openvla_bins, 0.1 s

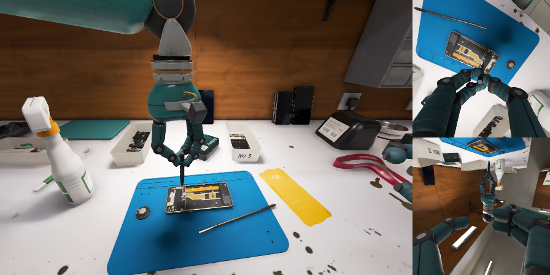R 220 34 180, -87 -23 43, -49 42 -76, 33, tips 0 -26 130, 12 25 131, -12 24 131. L -51 41 308, -1 88 48, -86 24 -44, 0, tips 0 9 145, 12 -7 147, -12 3 143. Base. Head -1 29. Camera 1047, 0 -88 -48

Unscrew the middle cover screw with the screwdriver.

128 128 128 128 128 128 68 128 128 128 128 128 128 128 128 128 128 129 128 128 128 128 0 128 128 128 128 128 128 128 128 128 128 128 128 128 128
